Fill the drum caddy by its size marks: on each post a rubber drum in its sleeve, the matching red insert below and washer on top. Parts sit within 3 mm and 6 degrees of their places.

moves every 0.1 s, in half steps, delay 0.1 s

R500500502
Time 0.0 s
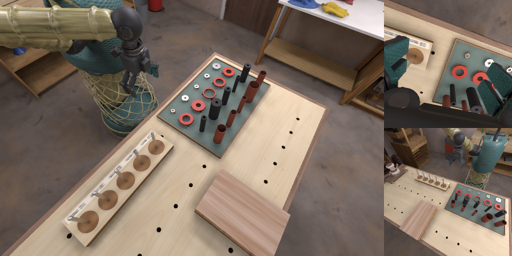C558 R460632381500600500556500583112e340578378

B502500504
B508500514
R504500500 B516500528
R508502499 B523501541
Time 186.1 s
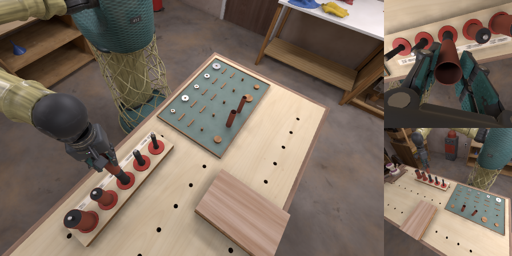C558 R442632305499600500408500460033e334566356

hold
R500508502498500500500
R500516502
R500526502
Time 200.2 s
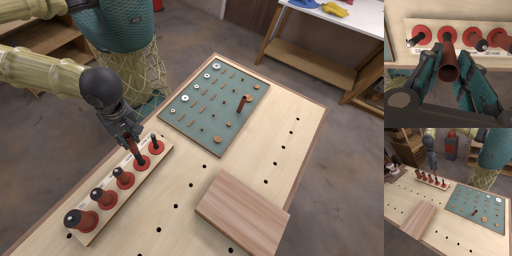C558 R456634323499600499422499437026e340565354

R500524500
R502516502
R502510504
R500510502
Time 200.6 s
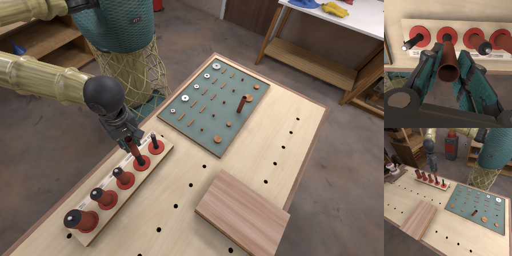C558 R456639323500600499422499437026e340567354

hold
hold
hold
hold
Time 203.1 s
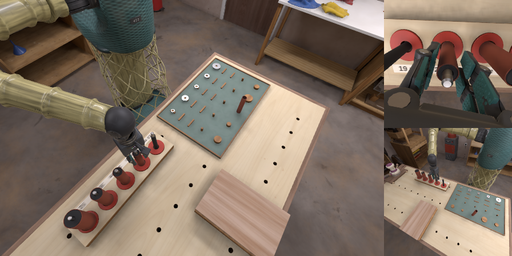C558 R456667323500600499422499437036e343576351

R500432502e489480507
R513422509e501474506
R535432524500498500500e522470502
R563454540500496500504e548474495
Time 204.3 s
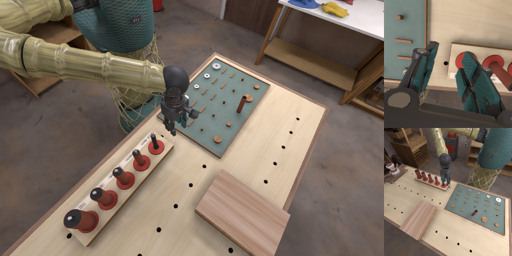C558 R495651348499600499428499430040e376565349

R589506557500496498500e591500508
R589504559500494498500e590502511
R589506557500494500500e590502515
R591506557500494500500e590504518
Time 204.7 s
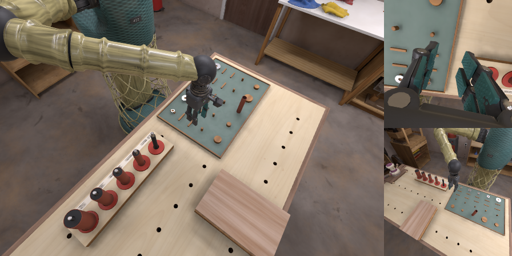C558 R515652361500600499431499428040e397564351

R591506559500494498500e591506522
R591504559500494498500e589506527
R589504557500494498500e588508529
R589506557500494498500e588510533
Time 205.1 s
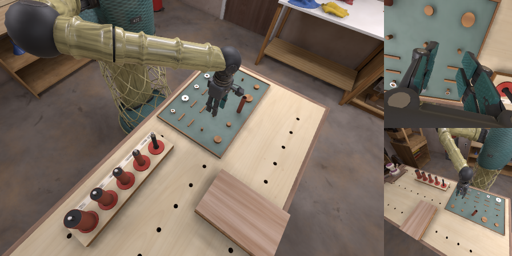C558 R535653374500600500434499425040e418565356

R591506559500494498500e588512537
R591506559e587512541
R589504557500496498500e585516543
R584508553500494500500e581520546
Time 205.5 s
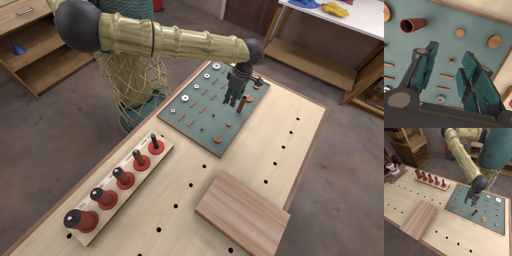C558 R556655387500600500437500422040e438568365

R576512548500494500500e573520544
R558514538500496498500e554518534
R530520519500498498500e528516517
R509518505500498498500e511512505
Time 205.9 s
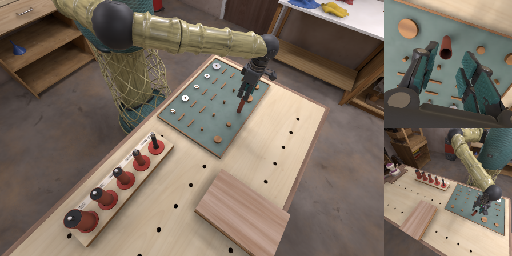C558 R570658397499600500440500420040e454573374

Re500504498
R500502500
hold
R500500502
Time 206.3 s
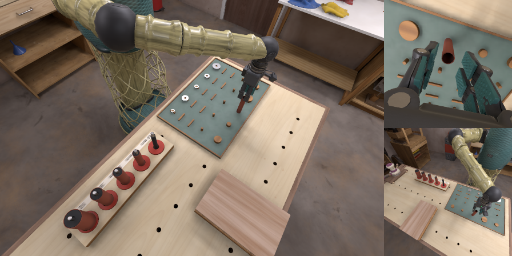C558 R571660397500600500441500419040e456574375

R500504500
R498516498498500500500
R498532500
R500548500e504526498
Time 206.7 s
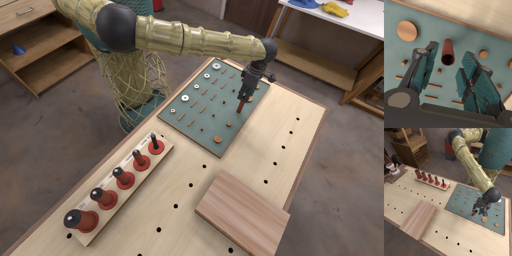C558 R571662396500600499441499419040e456575375

R500548500500500498487e504530496
R500536500
R500516500
hold
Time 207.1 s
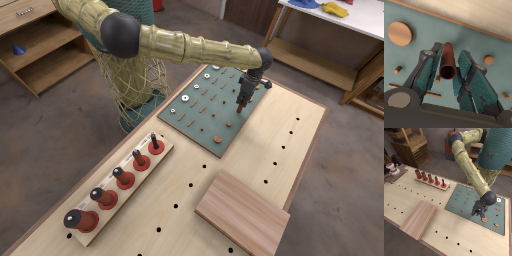C558 R571671396501600499441500419027e457580375

R500500502
hold
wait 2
R500500502
hold
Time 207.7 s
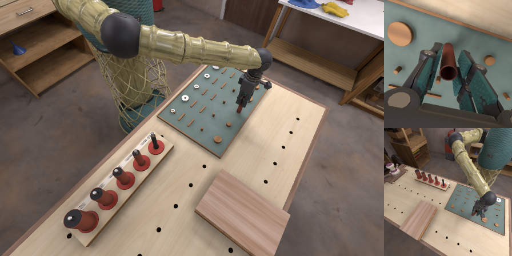C558 R571672397501600499441500419027e457580375

hold
hold
R500500500500500500490
hold
hold
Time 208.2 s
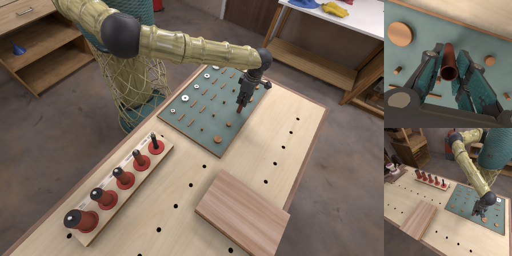C558 R571672397501600499441500419020e457580375

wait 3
R500490500
R500480500
R500468500
R500460502
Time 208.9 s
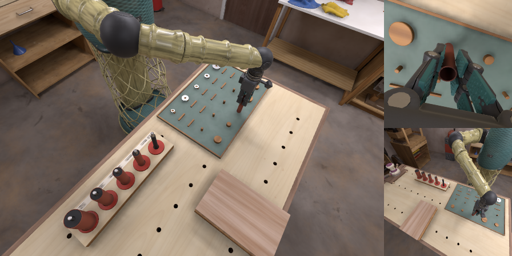C558 R571670397501600499441500419020e457579375

R500462502e496482500
R500472500e500492500
R500488500e500498500
R500496500
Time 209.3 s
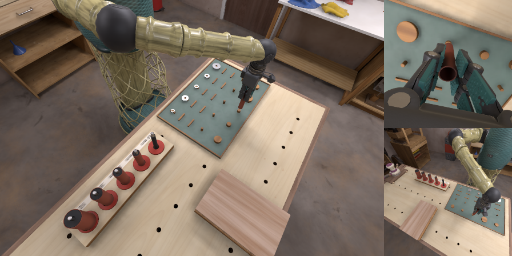C558 R571662397501600499441500419020e456575375

hold
hold
R489496495
R474492487
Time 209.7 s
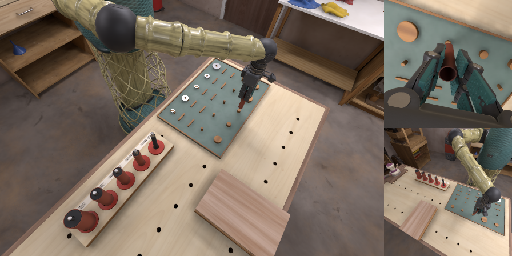C558 R571662397501600499441500419020e456575375

R451482475
R432476463e433478459
R417472455e418478452
R410470451502500502500e413476455
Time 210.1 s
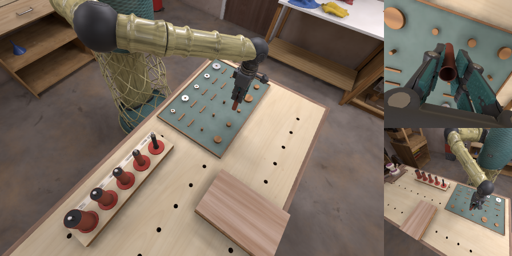C558 R559658390501600499441500419020e446571369

R408468449e409474459
R408470451e410478463
R408468451e406480466
R408468449e404482470
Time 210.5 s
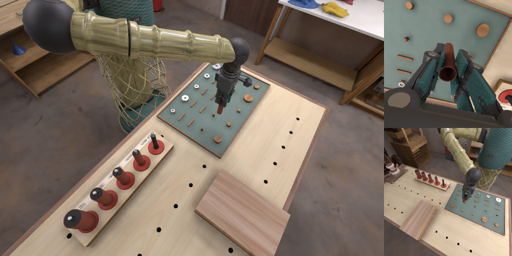C558 R539651379501600499441500419020e426565359

R406470448e401482474
R406470450e401484478
R406468450e402488482
R408468449e402490486
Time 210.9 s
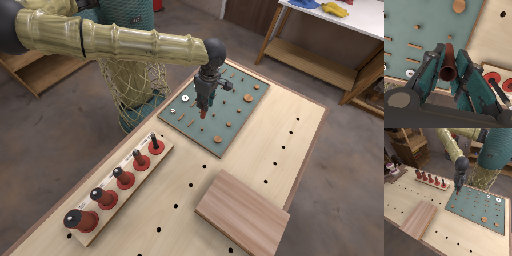C558 R518644368501600500441500419020e403561353

R410470451e404494490
R410468451e403494494
R408470451e405496498
R406468450502500502500e403500500
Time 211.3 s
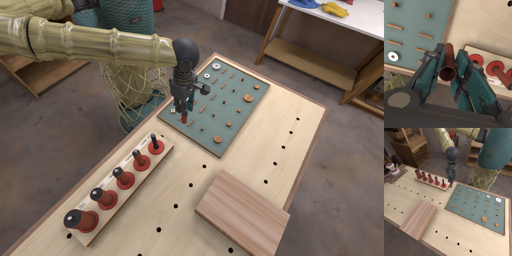C558 R498637357501600500441500419020e381560351

R406468450e404504504
R410470451e410504508
R423476458e424506508
R438484464e440508506
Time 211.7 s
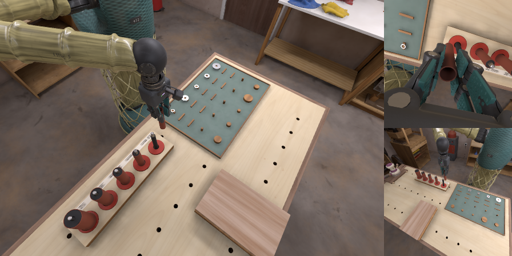C558 R477631346501600501441501419020e360560352

R459498478
R479510488
R491512495
R498508500
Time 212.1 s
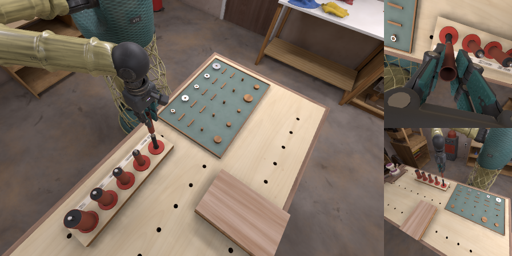C558 R469631342501600501441501419020e350562353

hold
hold
R502500500
hold
hold
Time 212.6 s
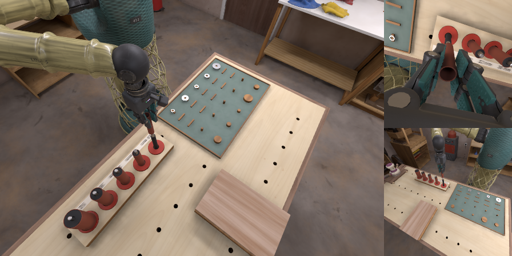C558 R469632342501600501441501419020e350562353

R500498502
R500498504
R500498504
hold
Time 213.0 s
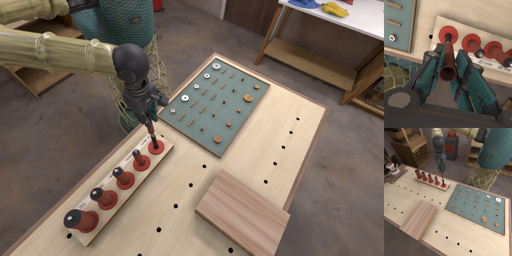C558 R469632342500600501441501419020e350562353

hold
R502506500
R502516500
R500526502
R500530502
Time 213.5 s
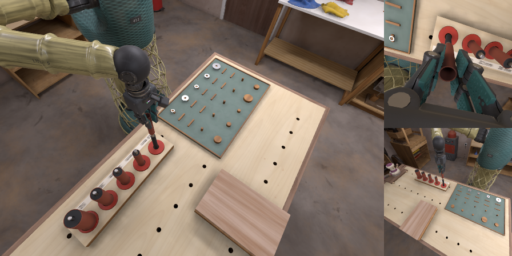C558 R470633342500600501441501419020e350563353

R500524502
R502516502500500498500
R500512500
R500508500e498510498
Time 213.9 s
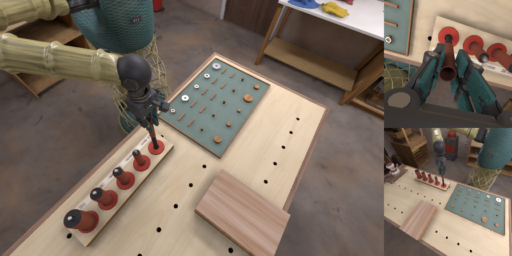C558 R470639342501600501441501419020e351564352

R500504500e500510498
R500502502
hold
hold
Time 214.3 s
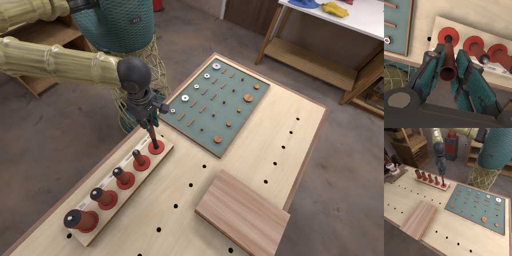C558 R469640342501600501441501419020e350566352

R502510500
R502526500
R500550500
R500570502e507528491
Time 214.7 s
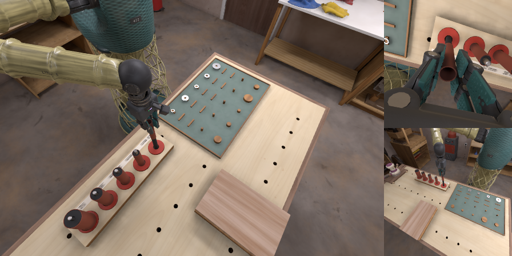C558 R470643342501600501441501419020e351567351

R500580502e509534489
R500578500e509530491
R500560500e505524493
R498542502
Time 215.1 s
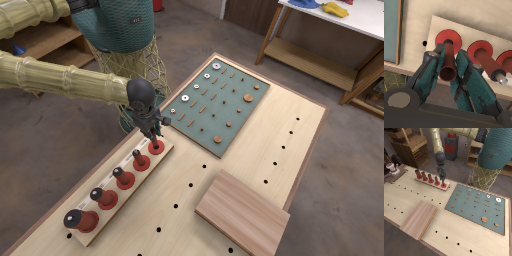C558 R470660341501600501441501419020e353573349

R500528502
R500520502
R500510502
hold
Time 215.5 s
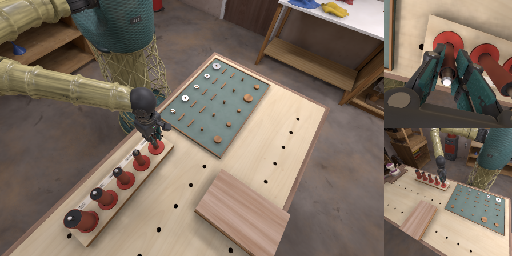C558 R469667342501600501441501419020e354576349

hold
R502498502500500500510
hold
hold
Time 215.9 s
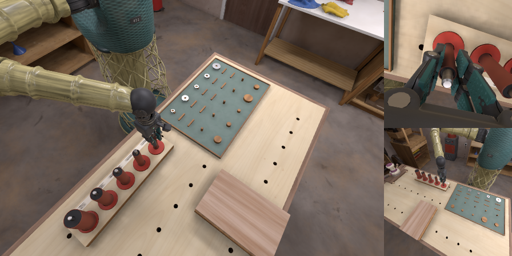C558 R470668342501600501441501419026e354576349

hold
R500496500
R500486500
R500472500
